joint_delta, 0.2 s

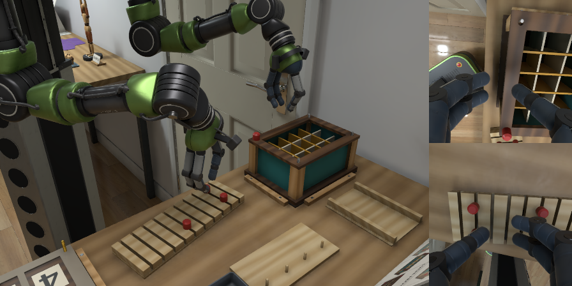R joints 2 -7 109 40 -90 108, 438 -162 103, 1 2 -100, -28 -96 -2, 25, tips 0 -22 145, 12 21 146, -12 21 147. L joints -6 6 105 20 -74 150, 556 135 163, 3 -1 -100, 81 -59 3, 26, tips 0 22 145, 12 -21 147, -12 -21 147. Torso joints 845. Base. Camera 658 -795 566, -26 83 -49, 96 29 -2

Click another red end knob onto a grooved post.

R595479478506468402501t500500500m500500500 L500500500500500500501t500500500i500500500m500500500 B500500500
